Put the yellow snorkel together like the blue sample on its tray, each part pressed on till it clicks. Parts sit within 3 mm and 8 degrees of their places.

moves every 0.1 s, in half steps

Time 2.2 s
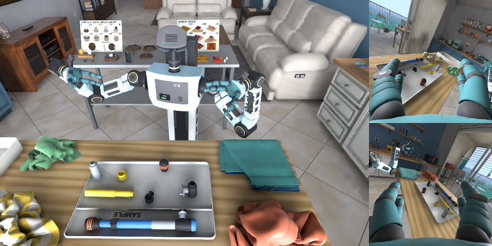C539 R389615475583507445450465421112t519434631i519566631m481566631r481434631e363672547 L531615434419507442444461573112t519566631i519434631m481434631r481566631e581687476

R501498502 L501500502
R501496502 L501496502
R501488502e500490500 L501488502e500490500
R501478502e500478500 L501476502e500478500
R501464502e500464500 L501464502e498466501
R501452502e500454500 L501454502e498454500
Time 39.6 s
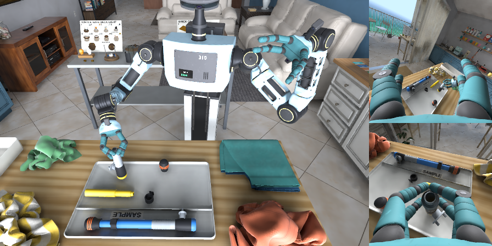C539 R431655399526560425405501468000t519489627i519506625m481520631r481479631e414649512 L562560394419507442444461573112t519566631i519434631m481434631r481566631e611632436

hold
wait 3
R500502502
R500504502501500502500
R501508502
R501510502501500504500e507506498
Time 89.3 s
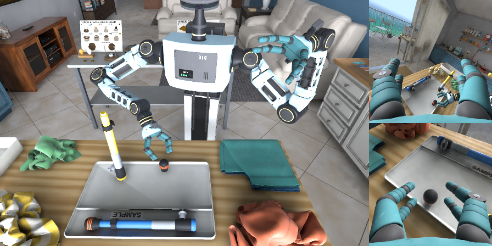C539 R473669413542566437417500444057t519463631i519537631m481537631r481464631e397625501 L562560394419507442444461573112t519566631i519434631m481434631r481566631e611632436

R513548482
R515556479
R513550482
R509534488
hold
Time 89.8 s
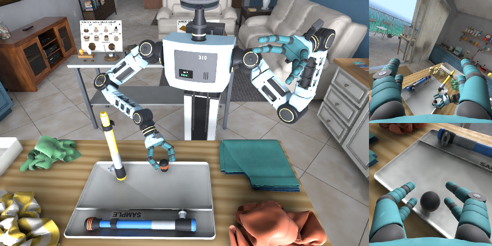C539 R476679408542565437417501445057t519463631i519537631m481537631r481464631e401632498 L562560394419507442444461573112t519566631i519434631m481434631r481566631e611632436

R502506500
hold
Rt500506500i500494500m500494500r500506500
Rt500512500i500488500m500488500r500512500
Rt500512500i500488500m500488500r500512500
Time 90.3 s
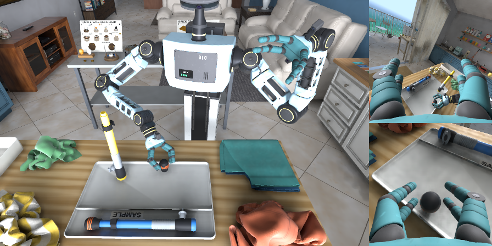C539 R476680408542565437416500445048t519468631i519533631m481533631r481468631e401632498 L562560394419507442444461573112t519566631i519434631m481434631r481566631e611632436

Rt500511500i500488500m500488500r500512500
Rt500502499i500496499m500495499r500505499
Rt500504498i500493498m500490497r500510497
Rt500506497i500489496m500484495r500516495
Rt500507498i500488496m500484495r500517495
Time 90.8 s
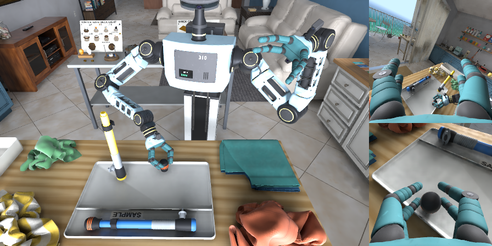C539 R476680408542565437416500445025t519479629i519520629m481526631r481474631e401632498 L562560394419507442444461573112t519566631i519434631m481434631r481566631e611632436

Ri500492497r500516495
Ri500496499
Ri500499500
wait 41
R498490501
R496478501
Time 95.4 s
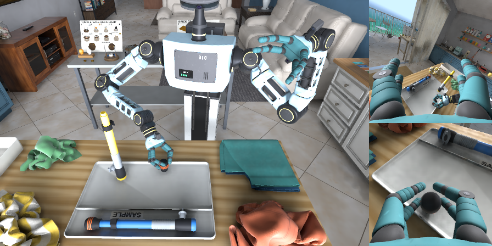C539 R476680408542565437416500445012t519484628i519512627m481526631r481474631e401632498 L562560394419507442444461573112t519566631i519434631m481434631r481566631e611632436

R490454500500502500500
R482430498500506500500
R472404495500510500500
R462388495502512500500
R456376493502514500500
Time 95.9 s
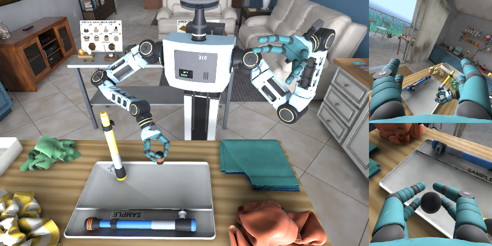C539 R472665407539565435414500449012t519484628i519512627m481526631r481474631e398626498 L562560394419507442444461573112t519566631i519434631m481434631r481566631e611632436

R454372493502514500500
R452370492500516500500e478440497
R453370490500516500500
R453370490500516500500
R453370490500514500500
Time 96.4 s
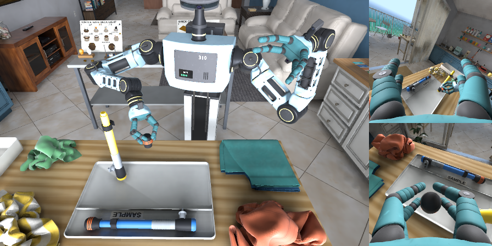C539 R462638405531566432409501459012t519484628i519512627m481526631r481474631e393614498 L562560394419507442444461573112t519566631i519434631m481434631r481566631e611632436

R452368492500514500500
R452368492500516500500
R452368492498516500500
R453370490498516500500
R451372490498516500500
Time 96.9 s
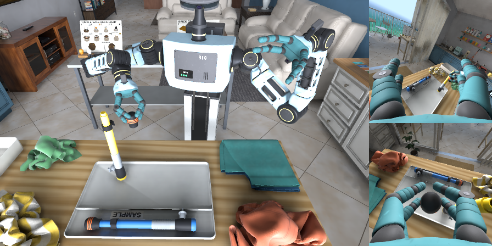C539 R451611403523566429405501469012t519484628i519512627m481526631r481474631e392605495 L562560394419507442444461573112t519566631i519434631m481434631r481566631e611632436

R447380491500516500500
R435398488498516500500
R425424488498516500500
R419456486498514501500
R425484488498514501500
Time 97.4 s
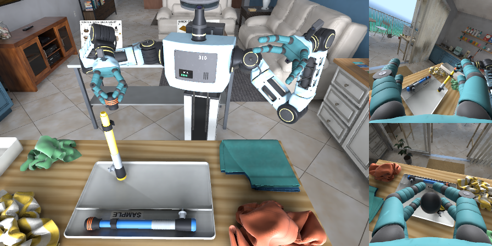C539 R437591400516566426402501480012t519484628i519512627m481526631r481474631e393599491 L562560394419507442444461573112t519566631i519434631m481434631r481566631e611632436

R443500490
R466508496498508500500
R486506499
hold
R500500502
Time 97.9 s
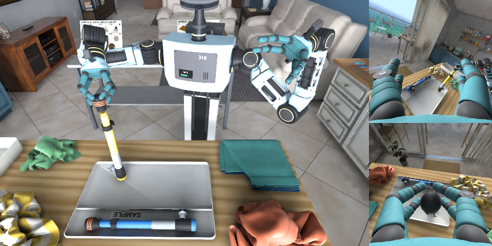C539 R430592398512565425401501485012t519484628i519512627m481526631r481474631e392599494 L562560394419507442444461573112t519566631i519434631m481434631r481566631e611632436

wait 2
R501502502501500502500
R501506502503500503500
R502512500503500503500
R502516500503500503500
R502518500
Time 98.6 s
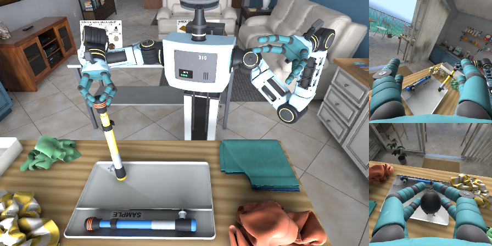C539 R430593398511566426401500485012t519484628i519512627m481526631r481474631e392600493 L562560394419507442444461573112t519566631i519434631m481434631r481566631e611632436

R501518502
R500518502
R499520504
R499520504
R500516502
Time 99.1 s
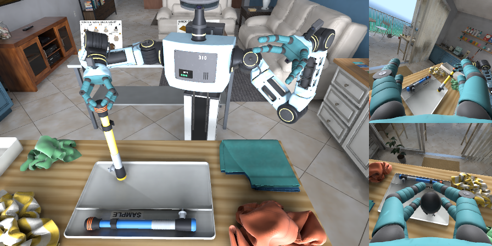C539 R430597398510567426401499485012t519484628i519512627m481526631r481474631e392601495 L562560394419507442444461573112t519566631i519434631m481434631r481566631e611632436

R500512502
hold
hold
hold
Rm500484496
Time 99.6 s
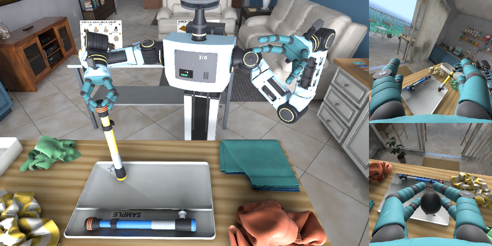C539 R430598398510567426401499485012t519484628i519512627m481526631r481475630e391601495 L562560394419507442444461573112t519566631i519434631m481434631r481566631e611632436

hold
R500506500
R500500500
R500492500
R498486500
R500484502
hold
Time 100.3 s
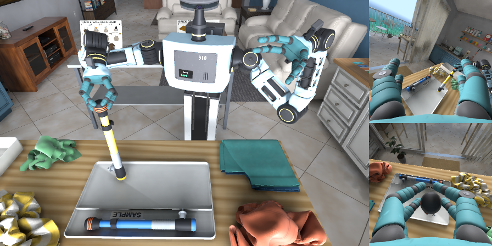C539 R430597397510567427401499485012t519484628i519512627m481527631r481475630e392600494 L561560394419507442444461573112t519566631i519434631m481434631r481566631e611632436

hold
hold
hold
hold
hold
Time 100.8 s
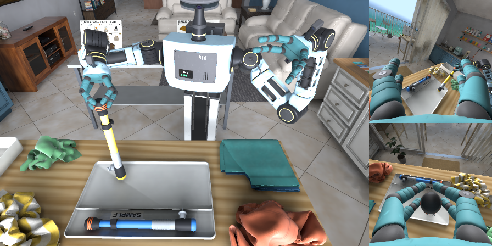C539 R430596398510567426401499485012t519484628i519512627m481527631r481475630e392600494 L561560394419507442444461573112t519566631i519434631m481434631r481566631e611632436

hold
hold
hold
hold
hold
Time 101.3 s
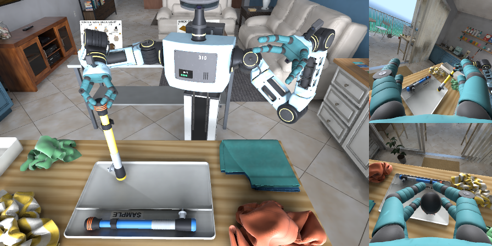C539 R430596398510567426401499485012t519484628i519512627m481527631r481475630e392600494 L562560394419507442444461573112t519566631i519434631m481434631r481566631e611632436

hold
R500500502
R500504502
R501508502
R501508504
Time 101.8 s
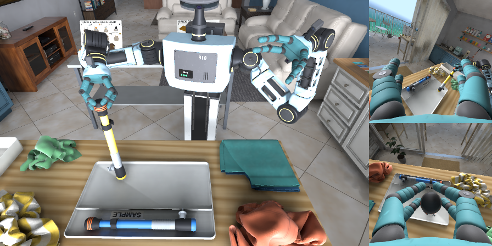C539 R430597398510567426401499485012t519484628i519512627m481527631r481475630e392600494 L562560394419507442444461573112t519566631i519434631m481434631r481566631e611632436

R501508504
Rt500499500m500484496r500515496
R501504502t500495501i500506502m500490498r500509498
Rt500487503i500516504m500501500r500498500
Rt500482503i500523504m500508501r500490501
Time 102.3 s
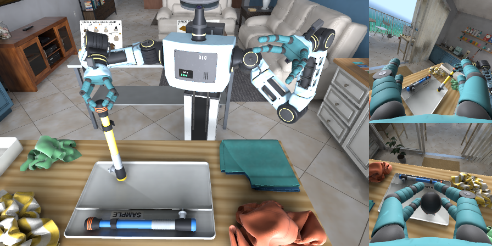C539 R430598398510567426401499485022t519479629i519517629m481527631r481474631e392601495 L562560394419507442444461573112t519566631i519434631m481434631r481566631e611632436

Rm500510500r500489500
Rm500509500r500490500
Rt500497500i500506500m500505500r500495500
Rm500501500r500499500
hold
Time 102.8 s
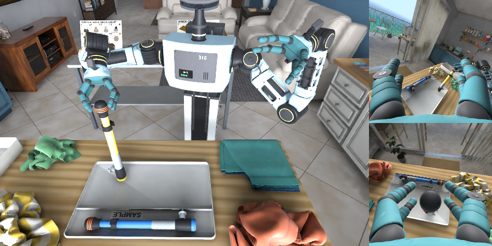C539 R430598398510567426401499485055t519465631i519535631m481536631r481463631e392601495 L562560394419507442444461573112t519566631i519434631m481434631r481566631e611632436

R500498502
hold
hold
hold
hold
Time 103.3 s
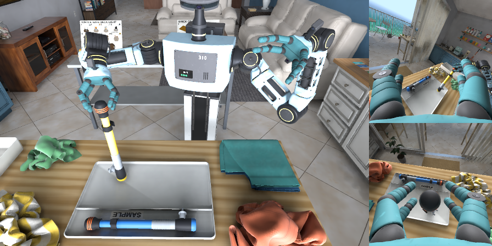C539 R430598398510567426401499485055t519464631i519536631m481536631r481464631e392601495 L562560394419507442444461573112t519566631i519434631m481434631r481566631e611632436

hold
R501498504
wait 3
R500500510t500494500i500506500m500506500r500495500
R500500518t500487500i500512500m500512500r500488500
R497500538
R492498556r500492500
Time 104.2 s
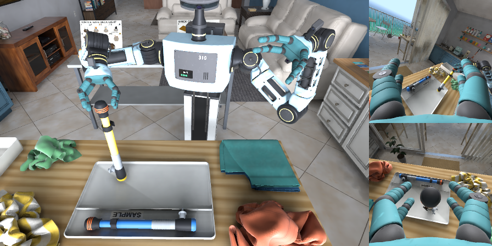C539 R430598400510567426401499485074t519454632i519544631m481545631r481455631e391601498 L562560394419507442444461573112t519566631i519434631m481434631r481566631e611632436

R490494576
R488490590500500500500
R487484596
R488482592
R491482572
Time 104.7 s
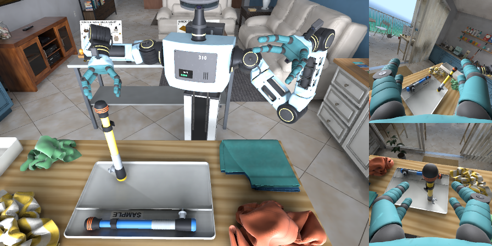C539 R427596418510566426401499486080t519452631i519548631m481548631r481452631e389595518 L561560394419507442444461573112t519566631i519434631m481434631r481566631e611632436

R494488550
R498492526
hold
hold
hold
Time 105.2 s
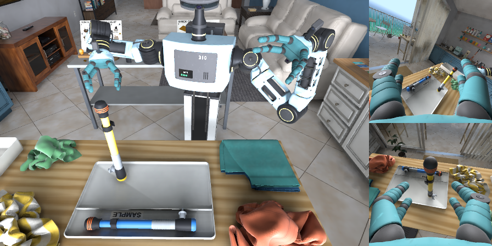C539 R426594424510567426401499485080t519452631i519548631m481548631r481452631e391592526 L561560394419507442444461573112t519566631i519434631m481434631r481566631e611632436

hold
hold
hold
hold
hold
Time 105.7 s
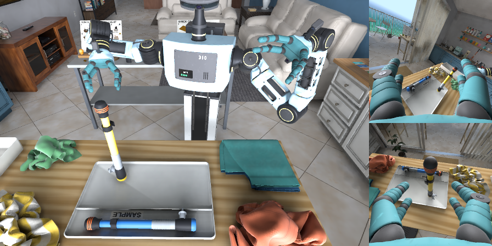C539 R426594424510567426401499485080t519452631i519548631m481548631r481452631e391592526 L561560394419507442444461573112t519566631i519434631m481434631r481566631e611632436

hold
hold
hold
hold
hold
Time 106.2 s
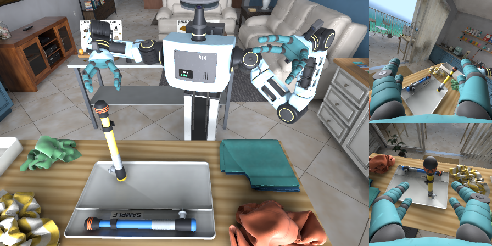C539 R426594424510567426401499485080t519452631i519548631m481548631r481452631e391592526 L561560394419507442444461573112t519566631i519434631m481434631r481566631e611632436

done
